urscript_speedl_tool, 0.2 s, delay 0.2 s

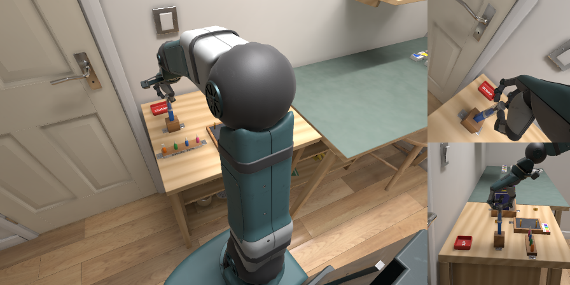R -166 460 607, 0 100 0, -43 0 90, 1, tips 8 35 106, 27 57 108, 6 44 71. Camera 1424, 0 75 66, 100 0 0

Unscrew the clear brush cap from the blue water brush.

speedl(in_tool([0.000, 0.000, 0.000, 0.00, 0.00, 0.00]), a=5)
rq_move(229)
set_thumb([0.048, -0.012, 0.000])
set_index([-0.043, 0.014, -0.001])
set_middle([0.000, 0.000, 0.000])
